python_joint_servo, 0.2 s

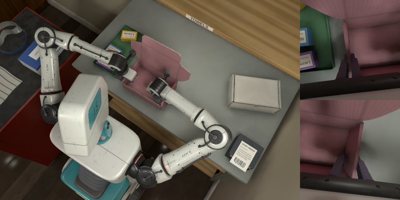R joints 127 32 -107 119 -74 78 -97, 398 -103 23, 22 -1 -98, -1 -100 1, 38. L joints 128 33 -110 119 107 -76 80, 403 108 17, 21 0 -98, -1 -100 0, 9. Torso joints 199. Base. Camera -35 -298 1204, 31 20 -93, 53 -85 0
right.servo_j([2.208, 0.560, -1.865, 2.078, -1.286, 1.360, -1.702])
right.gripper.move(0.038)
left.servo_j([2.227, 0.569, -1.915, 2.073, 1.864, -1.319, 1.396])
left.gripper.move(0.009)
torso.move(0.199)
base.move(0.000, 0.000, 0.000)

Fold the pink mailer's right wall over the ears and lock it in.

right.servo_j([2.199, 0.566, -1.866, 2.078, -1.288, 1.350, -1.706])
right.gripper.move(0.037)
left.servo_j([2.224, 0.563, -1.918, 2.070, 1.861, -1.315, 1.406])
left.gripper.move(0.024)
